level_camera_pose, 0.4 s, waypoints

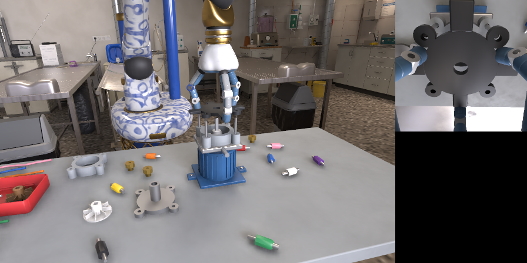R 44 168 589, -1 100 1, 96 1 -29, 96, tips 0 -52 146, 44 26 147, -58 31 147. Base. Camera 1160, -1 36 93, 100 3 0
R511542397499600501596501471096t500500500i500500500m500500500 B500500500

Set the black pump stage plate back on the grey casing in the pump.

R511545397499600501596501471082t499519497i477492496m534481497
